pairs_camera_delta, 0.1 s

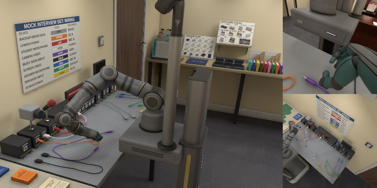R -237 233 1373, 11 59 80, 96 13 -23, 12, tips 14 22 91, 14 57 91, 5 36 62. Base. Camera 806, 4 -93 -36

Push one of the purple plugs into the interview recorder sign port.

position x=-14 y=+26 z=+2 rotation rx=-0.1 ry=+3.7 rz=+1.4 grip=+1 thumb thumb_x=+0 thumb_y=+0 thumb_z=+0 index index_x=+0 index_y=+1 index_z=+0 middle middle_x=+0 middle_y=+0 middle_z=+0 | base forward=+0 left=+0 turn_left=+0.0
